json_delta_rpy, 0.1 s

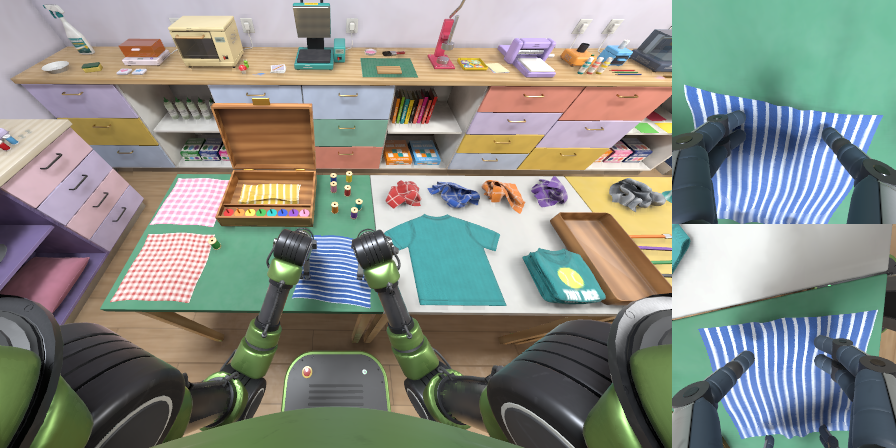R 424 -90 849, 0 0 -100, -99 12 0, 65, tips 0 -42 145, 12 41 147, -12 41 146. L 441 97 829, 0 0 -100, 100 -4 0, 84, tips 0 51 146, 12 -49 147, -12 -50 147. Base. Head 0 55. Camera 104 0 1533, 57 0 -82, 0 -100 0

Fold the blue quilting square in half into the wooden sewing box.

{"right": {"position": {"x": -0.2, "y": 0.1, "z": -1.7}, "grip": 0.53}, "left": {"grip": 0.53, "thumb": {"thumb_x": 0.0, "thumb_y": -1.6, "thumb_z": 0.0}, "index": {"index_x": 0.0, "index_y": 1.1, "index_z": 0.0}, "middle": {"middle_x": 0.0, "middle_y": 1.1, "middle_z": 0.0}}}
